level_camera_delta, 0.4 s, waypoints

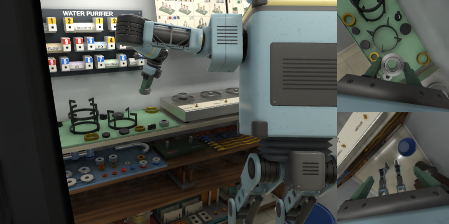R 548 234 1307, 0 100 1, 100 0 -2, 110. L -107 329 1283, -33 94 11, 31 0 95, 59. Base. Camera 1287, 0 33 95, 100 -1 0

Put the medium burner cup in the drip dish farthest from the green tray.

R500500500500500500500 L627512593500522499492
